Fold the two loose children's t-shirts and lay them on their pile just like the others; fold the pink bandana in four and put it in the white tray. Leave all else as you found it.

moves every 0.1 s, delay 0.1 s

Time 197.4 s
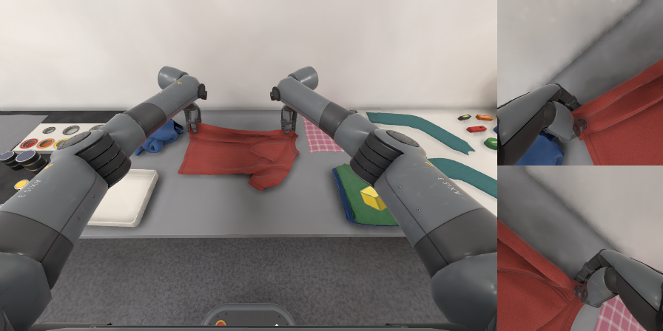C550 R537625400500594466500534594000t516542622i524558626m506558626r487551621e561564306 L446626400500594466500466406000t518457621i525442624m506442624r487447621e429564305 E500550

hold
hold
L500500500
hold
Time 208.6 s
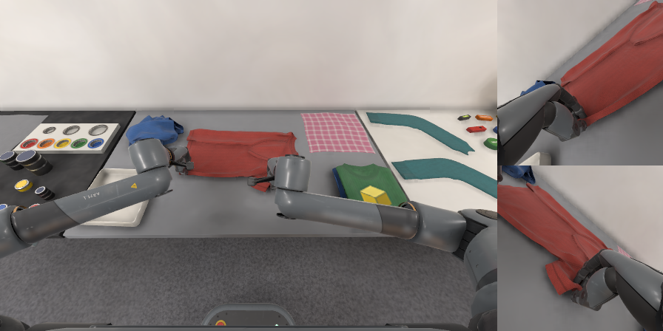C550 R519629340499600502500498600010t517533624i525560625m506560625r486559621e602583276 L445631352500600501500501400000t517457622i524444624m506442623r487445621e381573262 E500550

Rt500505500i500495500m500495500r501494500
R500502500t500506500i499495500m500495500r501494500 Li499518492m500506497r500501500
R500503500t500506500i499495500m500495500r501494500 Lt505472485m500507497
Rt500507499i499494499m500494500
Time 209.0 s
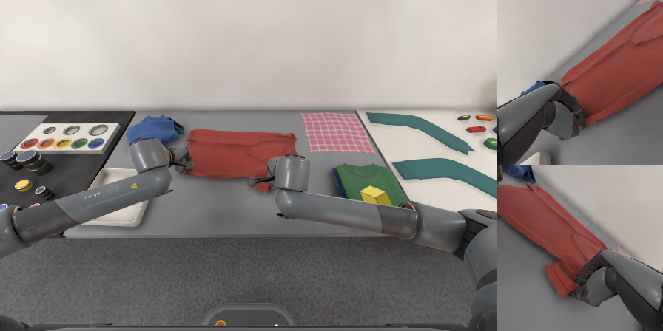C550 R519629340499600502500498600000t517537624i524554625m506554625r487552621e602583276 L445631352500600501500501400000t516455621i524443624m506442623r487445621e381573262 E500550

Rt500506498m500498499
Rt502521493i499488496m500494497 Li498519492
R500503500t504535485i498481492m500490495
Rt506542479i498477489m500488494
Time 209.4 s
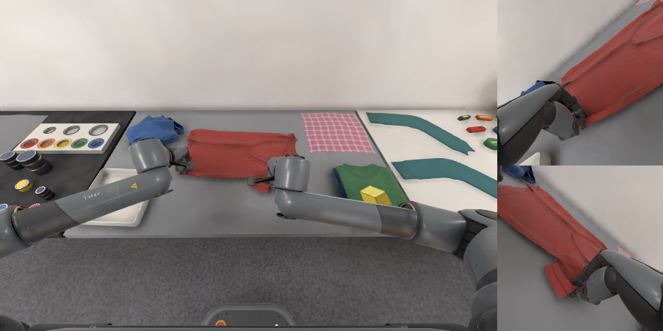C550 R519629340499600502500498600000t516537625i524552625m506552625r487548621e602583277 L445631352500600501500501400000t516455621i524443624m506442623r487446621e381573262 E500550

Lr500501500
hold
hold
R500499500499500500500 L499501500
R500495501498500500500 L499499500498500500500
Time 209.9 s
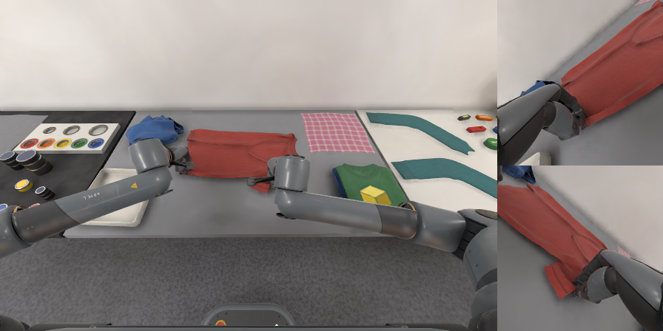C550 R519629340499600501500499600000t515540624i524551625m506552625r487548621e602583277 L445631352500600501500501400000t516455621i524444624m506442623r487447621e381573262 E500550

R501490503498500500500 L500496501497500500500
R500486504497500500500 L500492502497500501500
R500483505497500500500 L500489503497500501500
R500481507496500500500 L500488504496500500500
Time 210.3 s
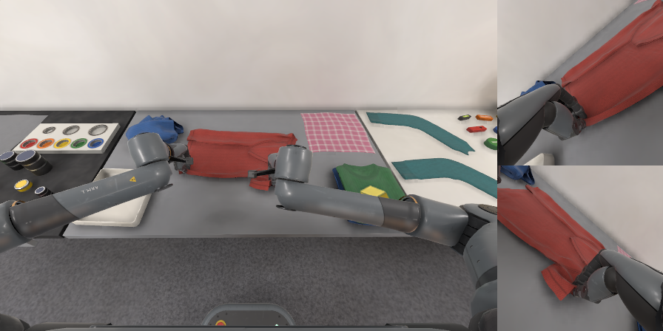C550 R519625340500600498500502600000t515540624i524551625m506552625r487548621e602581278 L445629352500600498500498400000t516455621i524443624m506442623r487447621e382572263 E500550

R500483510495500499500 L500490505495500500500
R500485512494500499500 L500491507494500500500
R501486516494500500500 L500492509494500500500
R501487519494500500500 L500492511494500500500
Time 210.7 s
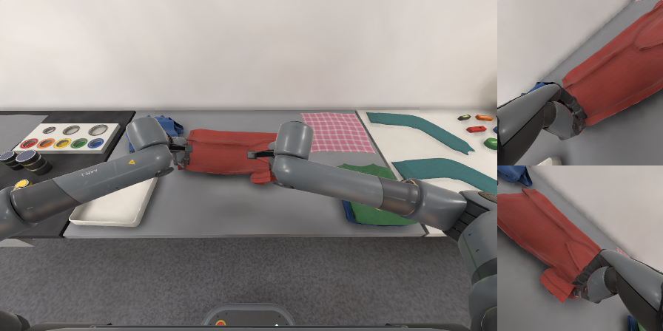C550 R520617345500599489500511599000t515540624i524551625m506552625r487548621e600578282 L445624355500599489500489401000t516455621i524443624m506442623r487447621e383569267 E500550

R501488521494500500500e490489515 L500493513493499500500
R501490522493500500500e490488515 L500494514493500500500
R500492523493500500500 L500496513494500500500
R500495522494500500500 L499497513494500500500
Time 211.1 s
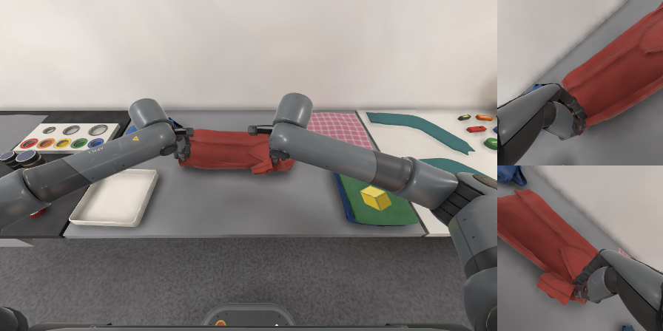C550 R520612354500598479500521598000t515540624i524551625m506552625r487548621e596574288 L445622360500598479500479402000t516455621i524443624m506442623r487447621e386568274 E500550

R500499520495500500500 L499499512494500500500
R501501519495500500500 L500500511495500500500
R501504519495500500500 L501502511495500501500
R500506519496500500500 L500502512495500501500
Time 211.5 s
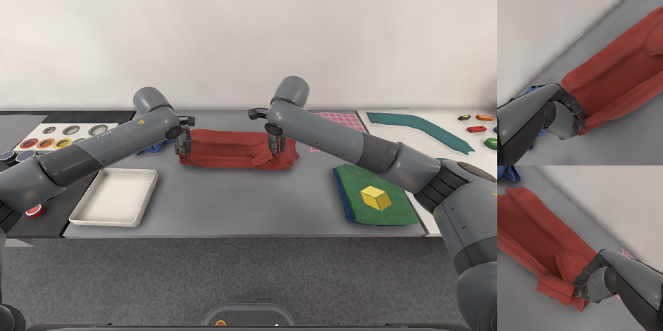C550 R520612363500596471500529596000t515540624i524551625m506553625r487548621e590571294 L445621365500596471500471404000t516455621i524443624m506442623r487447621e391568280 E500550

R500509519496500500500 L500504511495500500500
R500510518495500500500 L500505511495500500500
R501513518495500500500 L500505511495500500500
R500515518496500500500 L500506511496500500500
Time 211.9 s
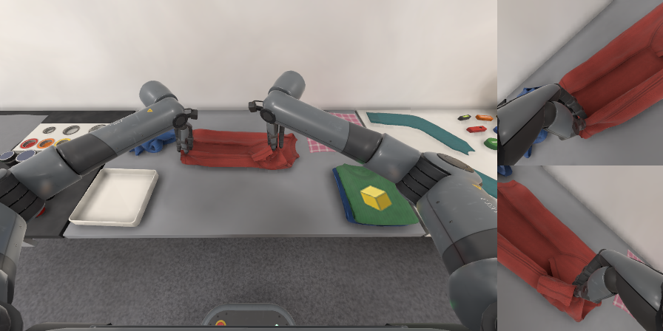C550 R520616371500593464500536593000t515541624i524551625m506553625r487548621e583570298 L445623370500593463500463407000t516455621i524443624m506442623r487447621e396568286 E500550

R500515516496500500500 L500507509496500500500
R500512513497500500500 L500506507497500500500
R500510509498500500500 L500504506498500500500
R500507506 L500504504498500500500
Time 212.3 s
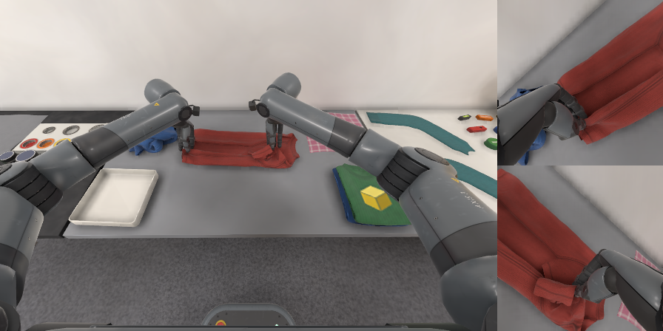C550 R520622377500591458500542591000t515541624i524552625m506553626r487548621e575570301 L445626373500591458500458409000t516455621i524443624m506442623r487447621e402569290 E500550

R501504503m500487493
hold
hold
hold
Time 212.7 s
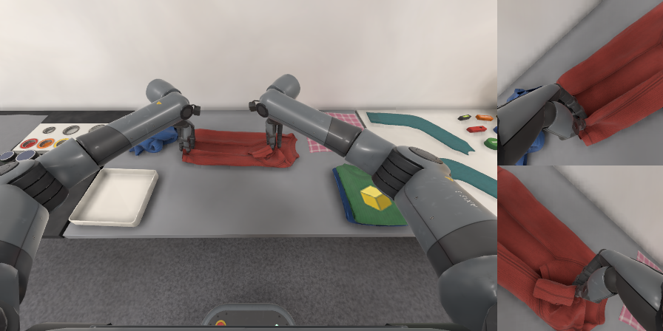C550 R520624378500591458500542591000t515541624i524552625m506553626r487548621e573570302 L445626374500590457500457410000t516455621i524443624m506442623r487447621e403569291 E500550

hold
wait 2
L499500500
hold
hold
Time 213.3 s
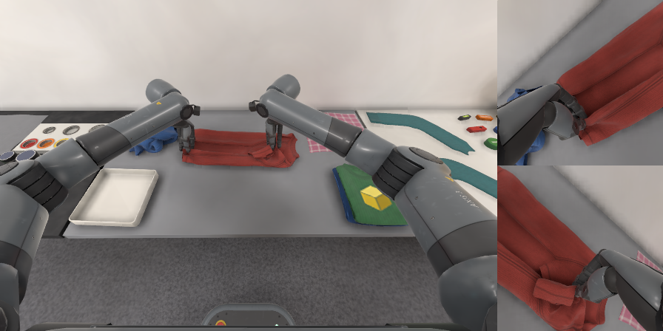C550 R520624378500591458500542591000t514541624i524552625m506553626r487548621e573570302 L444626374500590457500457410000t516455621i524443624m506442623r487447621e403569291 E500550

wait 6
R500501504502500499500 L500500502503500500500
R500501509504500499500t508537480 L500501503506500500500
R500501509507500500500t506528487i499483493m500491495r500502500 L500502502508500500500t504480490i499515494m500506498r500499500
R501501507508500500500t504513495i499493497m500496497r500503500 L500502501509500500500t502497498i500505498m500501500r500496500
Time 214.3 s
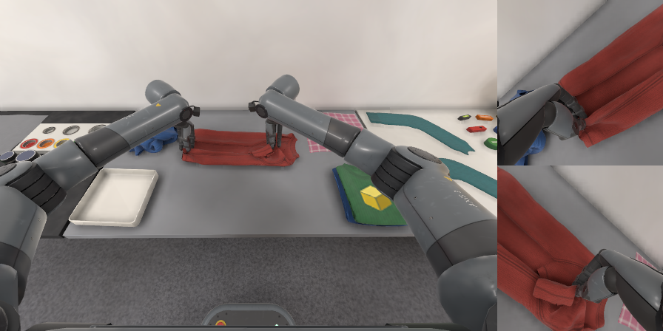C550 R520624380501592460500540592000t514541624i524551625m506553626r487548621e572570302 L444627375500592461500461408000t516455621i524443624m506442623r487447621e402569290 E500550

R501501503508500500500t503495499i501506499m500505499r499511500 L500500501508500500500t501509502i500498500m500499502r499494500
R500500501507500500500t503500500i500505501m500499499r500504500 L501500500507500500500t501511502i500497500m500498501e492500493
R500500500507500500500t503495500i501509499m500505500r499507500 L500500500506500500500t501515502i501493500m500494501r499494500
R500500500507500500500t502497500i501505499m500502500r500502500 L500501499506500500500t500508501i500496500m500497500r500497500
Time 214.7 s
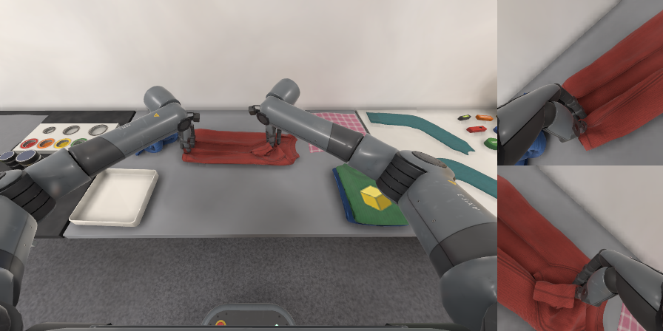C550 R521624382501596471500529596000t516539624i524555625m506555625r487555621e575572300 L445627376500596472500472404003t517461623i524442624m506441624r486442621e399570287 E500550

R500500499506500500500t501492500i501507499m500507500r499507500 L500500499507500500500t500507500i501494500m500494500r499494500
R500500499506500500500t500498500i500501500m500502500r500502500e509501496 L500500499507500500500t500502500i500497500m500498500r500497500
R500500499507500500500t499494500i500504500m500506500r499506500 L500500499506500500500t500505500i501494500m500494500r499493500
R500500500507500501500t499498500i500501500m500503500r500503500 L500500499506500500500t500502500i500497500m500497500r500497500
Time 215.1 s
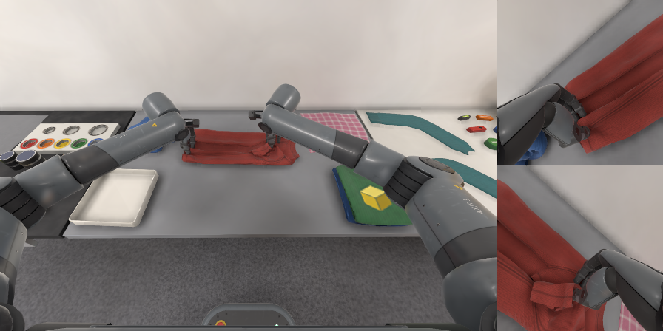C550 R520625383501598481500519598011t518533624i525561624m506560625r486560621e579573298 L445628376500598482500482402019t517471623i525436624m506436624r486436621e396571284 E500550

R500500502506500501500t500492500i501507500m500508500r499508500 L500500501506500499500t500505500i500495500m500495500r499494500
R500500504506500500500t500498500i500502500m500502500r500502500 L500500504506500500500t500503500i500498500m500498500r500498500
R499499509506500500500t500494500i501506500m500506500r499506500 L500499511507500500500t500504500i500496500m500496500r500496500
R499499513506500500500t500498500i500502500m500501500r500501500 L501500516506500500500
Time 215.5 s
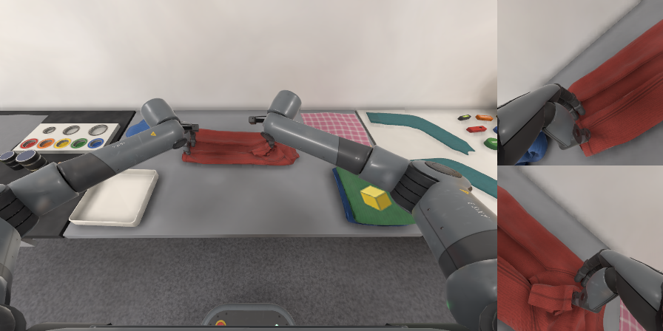C550 R520624384500600491500509600022t517528624i525566624m506566625r486566621e582575297 L445627377500600491500491400027t517475623i526431624m506431624r485430621e394573281 E500550

R499498513506500500500t500494500i501506500m500506500r499506500 L501500518505500500500t500503500
R499496510505500500500t500498500i500501500m500501500r500501500 L502498518505500500500i500498500m500498500r500499500
R498492506t500496500i500504500m500504500r500504500 L502494515r500499500
R498487503t500498500i500501500m500501500r500501500 L501490512t500501500r500499500
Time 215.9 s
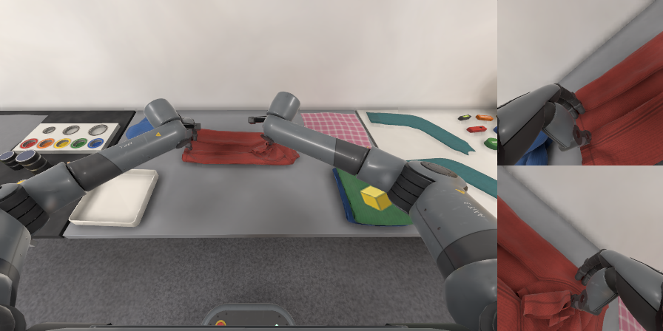C550 R520624389500600498500502600029t517524624i526570624m506570625r485570621e581575297 L445627384500600498500498400033t517478623i526428624m506428624r485428621e397574283 E500550

R499482502t500497500i500503500m500503500r500503500 L501486510
R500480502 L501484509
R499481501 L500484506
R499485500 L500488503e500492504
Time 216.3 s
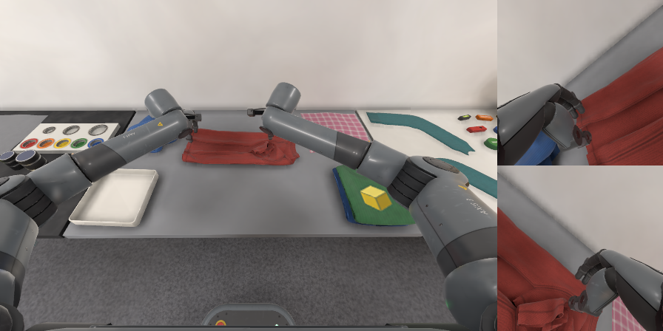C550 R520617390500600499500501600035t517521624i526572625m506573625r485573621e580572298 L446622390500600500500500400035t517479623i526427624m506427624r485427621e399572287 E500550

hold
R500498500
L500500500
hold
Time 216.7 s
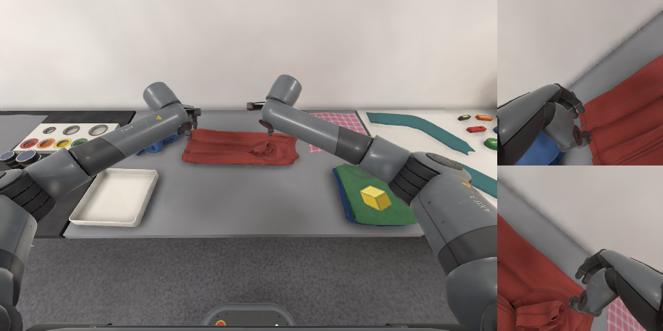C550 R519613391500600499500501600036t517521624i526573625m506573625r485573621e580571299 L446619391500600500500500400035t517479623i526427624m506427624r485427621e399570287 E500550

hold
hold
R499499500
hold
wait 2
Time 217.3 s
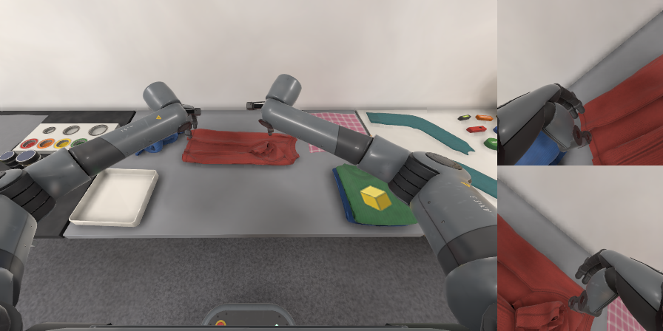C550 R519613391500600499500501600036t517521624i526573625m506573625r485573621e580571299 L446619391500600500500500400035t517479623i526427624m506427624r485427621e399570287 E500550

R499500493498497499500t500501500i500499500m500499500r500499500
R498500485496493499500t500504500i500498500m500497500r500496500e509496498
R498500478494489498500t500505499i500499500m500499500
R497500474493486498500t501514497i500494499m500497499r500495500
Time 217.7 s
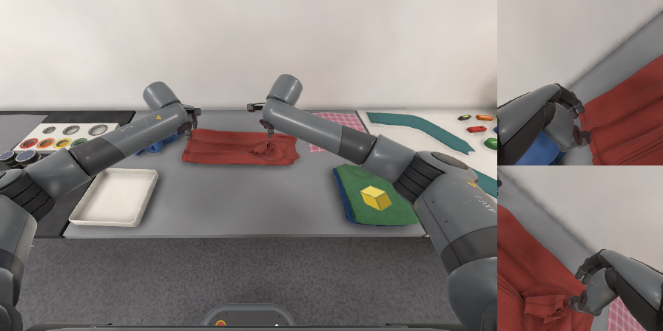C550 R519612386502600496493504600032t517523624i526572624m506571625r485571621e582570298 L446619391500600500500500400035t517479623i526427624m506427624r485427621e399570287 E500550

R496501473492485498500t500504500i500496500m500495500r500496500
R496502474492484497500i500496500r501494500
R497502476492484497500t499499501i500497500m500496500
R497502478491485497500t500502500i500496500m500495500r500495499
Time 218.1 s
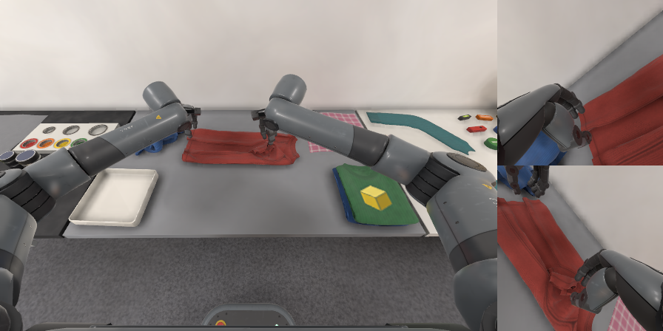C550 R517613374508599486471516594022t517528623i525567624m506567625r486565621e586569297 L446618391500600500500500400035t517479623i526427624m506427624r485427621e399570287 E500550

R497503480491486498500t500503500m500495500
R497505482492487498500t500503500i500497500m500496500r500498500
R498512484493490498500i500499500m500499500
R498518487494492499500t501511497i500494499m500497499
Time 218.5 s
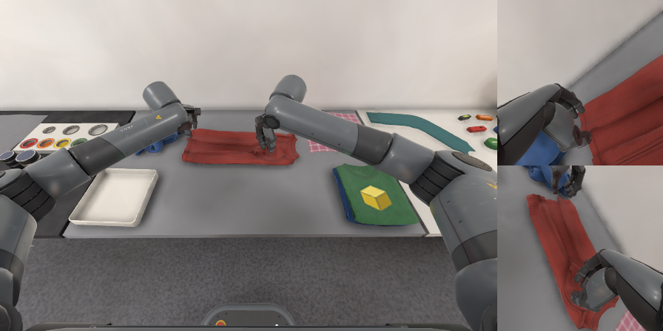C550 R516615366516596477453528584015t517531623i525563624m506562625r486561621e587568297 L446618391500600500500500400035t517479623i526427624m506427624r485427621e399570287 E500550

R498519493496495499500t500501500i500499500m500499500
R497517501498498499500t500503500i500499500m500498500
R495511506499500500500t501509497i500495499m500497499
R493505509t500497501i500500501m500501500
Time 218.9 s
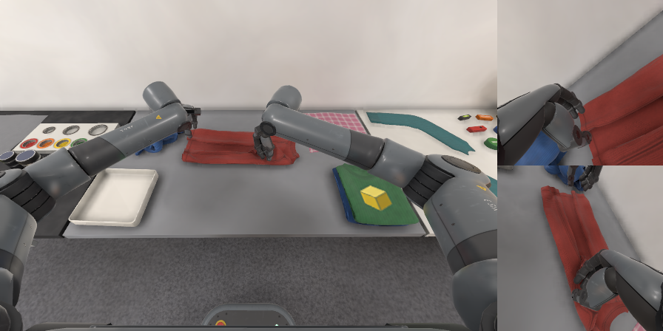C550 R515623364519594472448533579008t517536623i525561624m506560624r486561621e585570297 L446618391500600500500500400035t517479623i526427624m506427624r485427621e399570287 E500550

R491501513
R489500516e482494510
R486500519i500501500
R486500520
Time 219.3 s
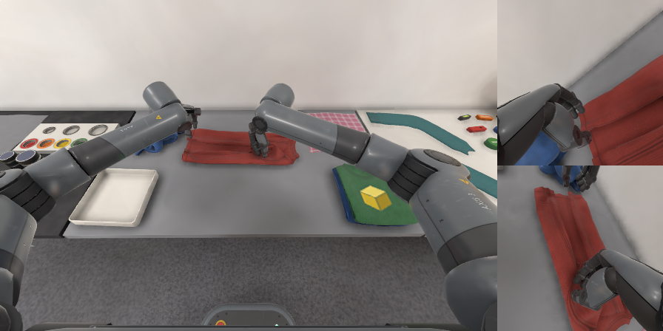C550 R511624370518594472448533579011t517533623i525561625m506561624r486561621e579570300 L446618391500600500500500400035t517479623i526427624m506427624r485427621e399570287 E500550

R486500520
R487500518
R488500516
R491499513501499500500t500498500i500502500m500501500r500502500
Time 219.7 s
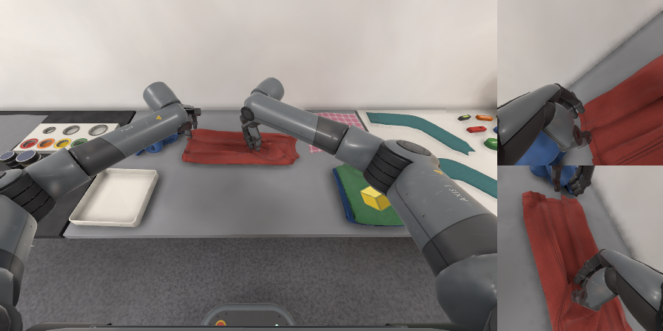C550 R505624377518594472448533579012t517533624i525561625m506561624r486561621e568568304 L446619391500600500500500400035t517479623i526427624m506427624r485427621e399570287 E500550

R495497508502497501500
R498494504504495503500t500497500i500503500m500502500r500503500
R501485502505492506500t500497500i500503500m500504500r500503500
R502476500506489508500m500503500
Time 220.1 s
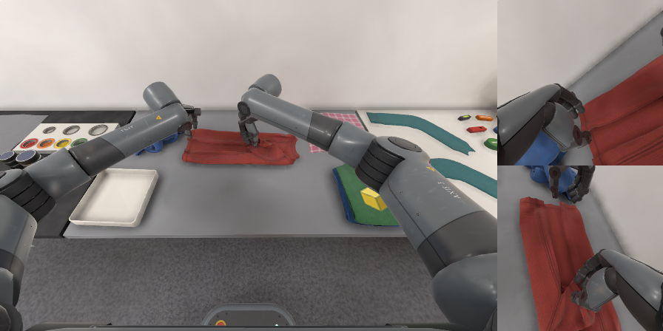C550 R503622382517596477443529577016t517530624i525563625m506563624r486564621e564567305 L446619391500600500500500400035t517479623i526427624m506427624r485427621e399570287 E500550

R502475500506490507500t500497500i500503500m500504500r500503500
R502481499504493505500
R501489499502496503500t500498500
Ri500501500
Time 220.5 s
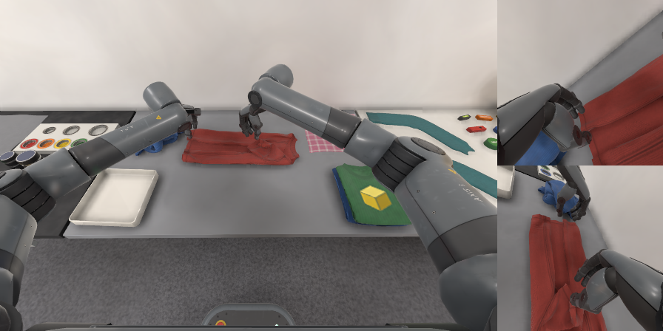C550 R503613382510598486431517571023t517527624i525566625m506567624r486567621e572566304 L446619391500600500500500400035t517479623i526427624m506427624r485427621e399570288 E500550

hold
hold
R503499497500499500500t500499500r500501500 L503498499500502500500t500501500r500499500
R507498493501497501500t500498500i500502500m500502500r500502500 L507495498500505500500t500502500i500499500m500499500
R512497489501495501500 L511492497500508500500r500499500
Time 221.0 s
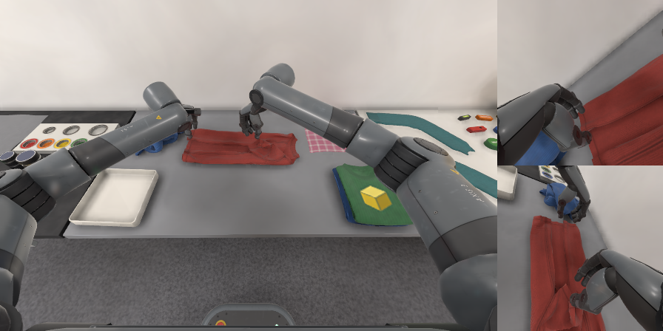C550 R504612381510599486430517570024t517527624i525567625m506567624r486567621e573566303 L446618390500600500499500400035t517479623i526427624m506427624r485427621e399570287 E500550

R516495486501494502500t500497500i500503500m500503500r500502500 L515491496500511500500t500502500i500498500m500498500r500498500
R520495483501493503500r500502500 L520490495500514500500
R522495480502491503500t500497500i500502500m500502500r500502500e532500485 L524488494500516500500t500502500i500498500m500498500r500498500
R522495479502490503500i500502500m500502500r500503500 L527488493500517500500
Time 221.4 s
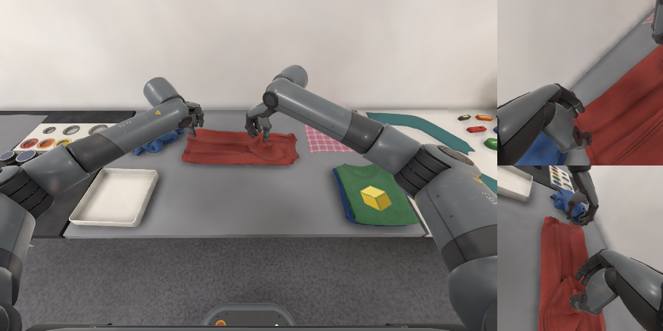C550 R510610376508599490424513564030t517524624i526570625m506570624r485570621e583568299 L452615389500600500483500402039t516481623i526425624m506425624r485425621e399569288 E500550

R521495480502490503500t500498500i500502500m500502500 L528489493500517500500t500502500i500498500m500498500r500498500
R520496480502490503500t500497500i500503500m500503500r500503500 L529491493500517500500
R519497481502491503500 L530492493500517500500t500502500i500498500m500498500r500498500
R517498482501491503500t500497500i500503500m500503500r500503500 L531493493500517500500
